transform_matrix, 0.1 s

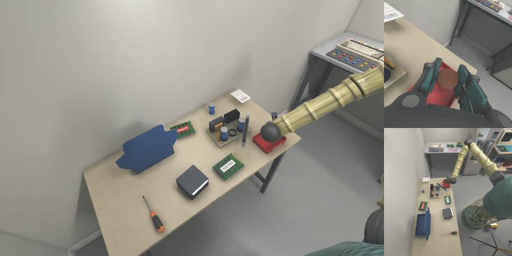R 572 -541 120, 24 -71 -67, -95 -31 -1, 39. Base. Camera 290 169 970, 53 -35 -77, -63 -77 -9
matrix: 0.197 -0.952 0.236 0.572 -0.639 -0.307 -0.705 -0.541 0.744 -0.012 -0.669 0.120; gripper: 0.039
base: 0.000 0.000 0.000

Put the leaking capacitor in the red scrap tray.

matrix: 0.197 -0.952 0.236 0.571 -0.639 -0.307 -0.705 -0.541 0.744 -0.012 -0.668 0.089; gripper: 0.000
